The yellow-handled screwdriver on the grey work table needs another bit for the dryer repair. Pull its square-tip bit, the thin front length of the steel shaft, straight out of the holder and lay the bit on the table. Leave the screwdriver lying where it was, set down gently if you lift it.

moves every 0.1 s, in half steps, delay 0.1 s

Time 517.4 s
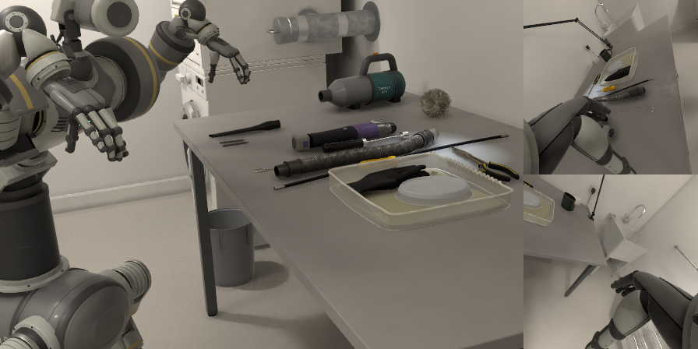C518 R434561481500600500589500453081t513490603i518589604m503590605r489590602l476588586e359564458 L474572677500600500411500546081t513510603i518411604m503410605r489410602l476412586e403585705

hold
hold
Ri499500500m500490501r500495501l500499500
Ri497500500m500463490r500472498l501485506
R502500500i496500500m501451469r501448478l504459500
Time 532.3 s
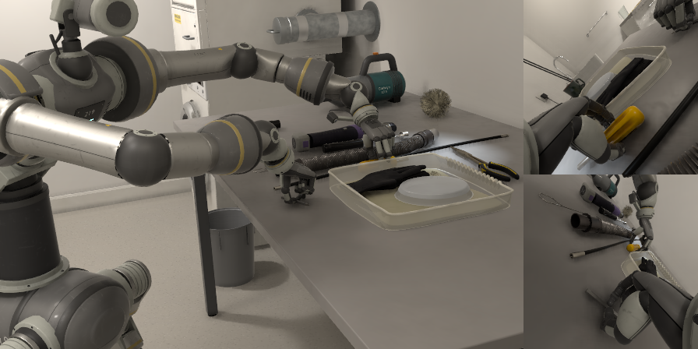C518 R513627584504600499575498567000t514530590i516544592m505538553r492536547l482535543e447573508 L567622631512598484466519592027t513481604i519442606m506441605r491464547l482465543e485560675

Rt500499500i500502500 Li500499500m500499500
Rt500495500i499505500 Lt500506500i500496500m500495500
Rt500494500i499508500m500499504r500499504l500499503 Li500496500m500494500r500502502l500500502
Rt500496500m500500505r500499503 Lt500507501m500494500r500501505l500502504
Rt500499501m500500505r500498506l501499505 Lm500495500r500501504l500501503
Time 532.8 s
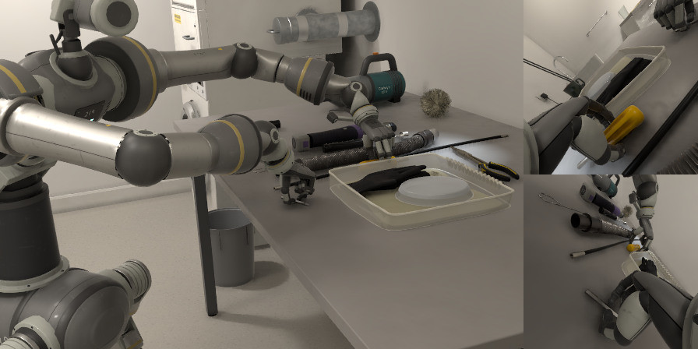C518 R513627584504600498575498567005t514525590i515549592m505537554r492536548l482534544e447573508 L567622631512598484466519592032t513482604i519438606m506437605r491465548l482465543e485560675

R500490500t500498501i499504500m500500505 L500492502t499508501i500498500m499495500l501501504
R500472500t500497500i499504499m500499504r500499504l500499503 L497476505t499510500i500496500m499493500r500500502l501501503
R498448500t500498500 L495450507t500506500m499496500
R498428500l500500501 L495428507t500500499m500501500r500500502
R498418500t500498500i500503500m500500501 L497418505t500501500i500496500m501500500r500500502l500500501
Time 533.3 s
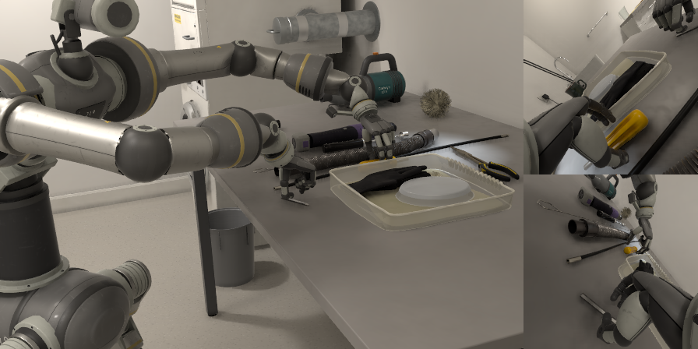C518 R513622584504600498575498567012t514522591i514556591m505536562r492534555l482533549e447570507 L567617632512598484466519592048t512492605i520433606m505429605r491466553l482467549e483558677

R500414500t500496500i500504501 L498414502i500496500m500499500
R500418500 L500418502t500502500m500498500r500500502
R500430500 L500430500r500500501
R500454500 L500454500
R500480500 L500480498
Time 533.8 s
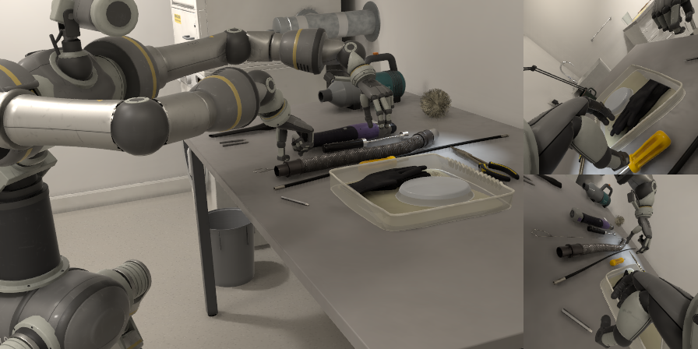C518 R513600584504600499575498567018t514518591i514560592m505536562r492534555l482533550e447558506 L566595633512598484466519592052t512493604i520429606m505429605r492466555l482467550e481550680

hold
hold
hold
hold
hold
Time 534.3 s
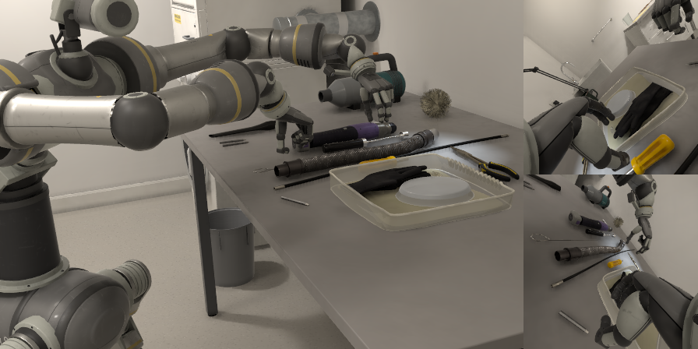C518 R513597584504600498575498567018t514518591i514561592m505536562r492534555l482533550e447557506 L566593632512598484466519592052t512493604i520429606m505429605r492466555l482467550e480550680

hold
hold
hold
hold
hold
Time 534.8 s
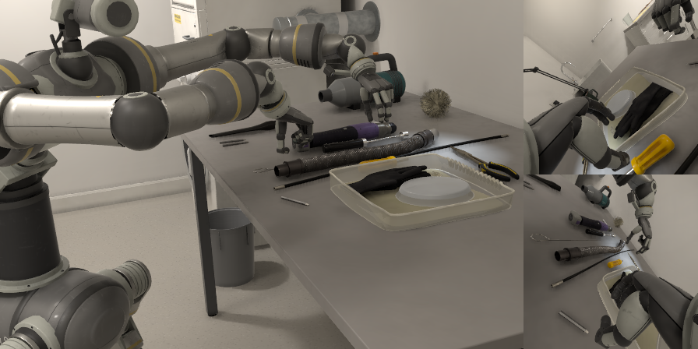C518 R513597584504600498575498567018t514518591i514561592m505536562r492534555l482533550e447557506 L566593632512598484466519592052t512493604i520429606m505429605r492466555l482467550e480550680

done
